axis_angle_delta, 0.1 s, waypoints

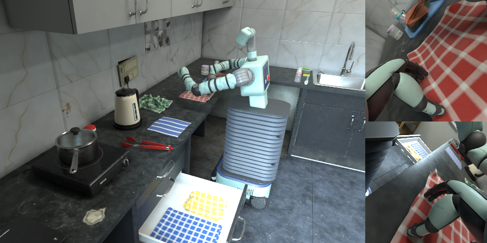R 376 -30 836, 0 1 -100, -2 100 1, 65, tips 12 0 104, 18 78 105, 3 79 105. L 569 -27 832, 0 -1 -100, -2 100 -1, 66, tips 12 1 105, 18 -78 105, 3 -78 105. Base. Camera -236 1925 1597, 36 -82 -45, -91 -41 2

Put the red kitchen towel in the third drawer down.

right position: 0.2 0.1 -0.4; rotation: -0.78 -0.17 -0.60 0.5; gripper: 6.5; thumb: 0.0 0.0 0.0; index: 0.0 0.0 0.0; middle: 0.0 0.0 0.0
left position: -0.1 0.2 -0.8; rotation: 0.69 0.40 0.61 0.4; gripper: 6.6; thumb: 0.1 -0.1 0.0; index: 0.0 0.0 0.0; middle: 0.0 0.0 0.1
base: 0.0 -0.1 0.0
